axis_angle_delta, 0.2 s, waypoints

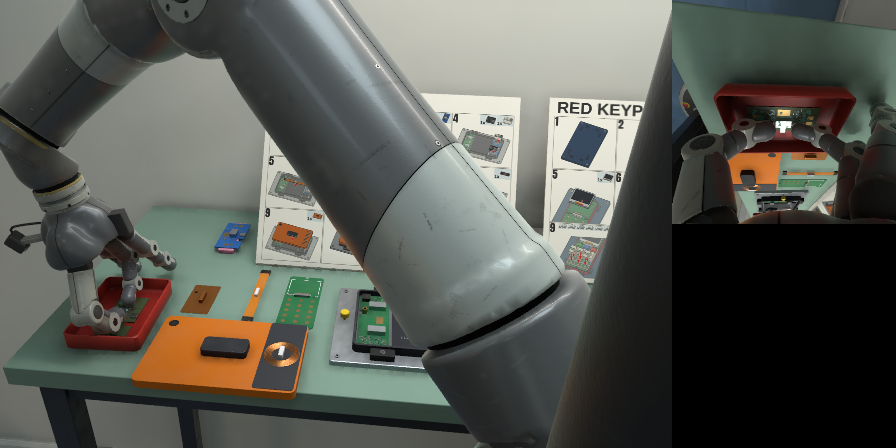R 604 261 15, -5 -24 -97, 91 -41 5, 19, tips 0 -23 158, 30 114 165, 0 20 161, -30 110 169. Base. Camera -76 219 476, 82 -33 -46, -37 -93 2

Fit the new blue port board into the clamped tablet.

position: 0.0 0.0 0.0; gripper: 1.8; thumb: 0.0 0.1 0.0; index: 0.0 0.9 -0.7; middle: 0.0 0.1 -0.1; ring: 0.0 0.8 -0.6
base: 0.0 0.0 0.0
